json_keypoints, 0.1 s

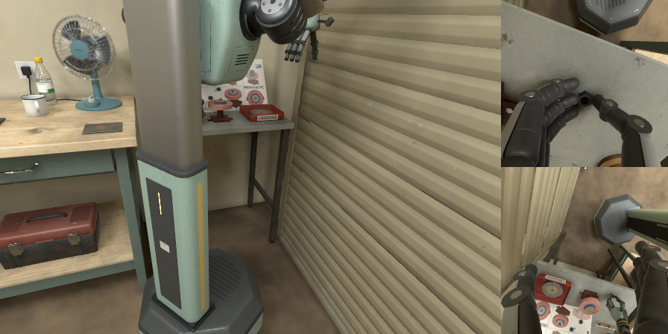R 383 -176 1216, -1 0 -100, -99 16 1, 126, tips 0 -75 145, 23 74 147, 0 74 147, -23 74 147. L 305 324 868, -1 1 -100, -94 35 2, 18, tips 0 19 145, 23 -16 146, 0 -16 146, -23 -14 146. Base. Camera -644 -625 1326, 75 47 -46, 56 -83 6
{"right": {"points": [385.0, -175.9, 1335.9, 455.4, -187.8, 1214.9, 311.3, -163.7, 1216.9], "thumb": [0.0, -75.3, 145.1], "index": [23.0, 73.6, 146.7], "middle": [0.0, 73.6, 146.7], "ring": [-23.0, 73.7, 146.7]}, "left": {"points": [306.7, 322.5, 987.7, 287.8, 330.7, 868.0, 322.9, 317.4, 867.4], "thumb": [0.0, 19.2, 145.2], "index": [23.0, -15.6, 146.0], "middle": [0.0, -16.0, 146.3], "ring": [-23.0, -13.7, 146.5]}, "base": [0.0, 0.0, 0.000]}

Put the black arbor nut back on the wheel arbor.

{"right": {"points": [385.3, -175.7, 1335.9, 455.7, -187.4, 1214.9, 311.6, -163.4, 1216.9], "ring": [-23.0, 73.6, 146.8]}, "left": {"points": [307.6, 322.4, 985.8, 290.4, 330.0, 866.0, 323.5, 317.5, 865.7], "thumb": [0.0, 18.2, 144.2], "index": [23.0, -12.4, 147.0], "middle": [0.0, -17.0, 146.3], "ring": [-23.0, -8.7, 146.4]}, "base": [0.2, 0.0, 0.000]}
